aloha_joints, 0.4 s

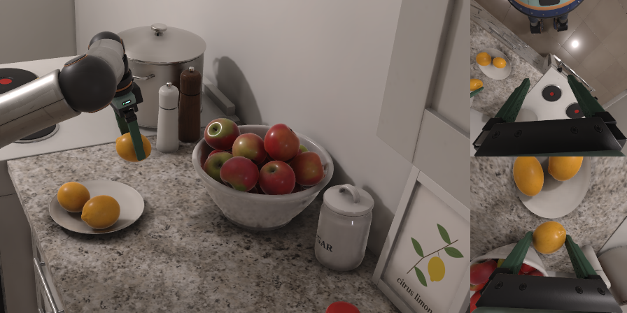R joints -26 122 22 106 -77 72 -108, 434 -411 147, 16 -16 -97, 67 74 -1, 67. L joints 145 4 -105 74 -35 97 -113, 347 -21 353, 0 0 -100, 0 100 0, 80. Torso joints 374. Camera -765 -993 920, 82 25 -51, 33 -94 7
[2.526, 0.065, -1.834, 1.295, -0.613, 1.696, -1.979, 1.00, -0.450, 2.127, 0.387, 1.844, -1.348, 1.259, -1.891, 0.83, 0.374]

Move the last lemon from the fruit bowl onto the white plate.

[2.526, 0.066, -1.834, 1.296, -0.613, 1.695, -1.979, 1.00, -0.509, 2.139, 0.368, 1.973, -1.384, 1.199, -1.816, 0.80, 0.374]
